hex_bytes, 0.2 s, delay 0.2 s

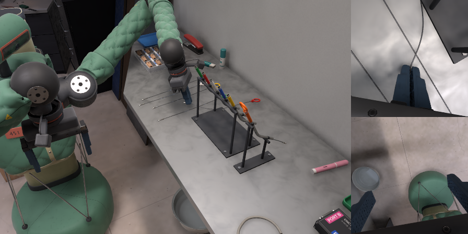R -284 525 501, 0 100 0, -89 0 -45, 110. L 32 684 940, 28 96 -8, -27 -1 -96, 3. Camera 710, -2 63 78, 100 3 0

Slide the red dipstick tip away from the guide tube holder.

7FC8017FE8008008010007E77E38387EC804860FFF
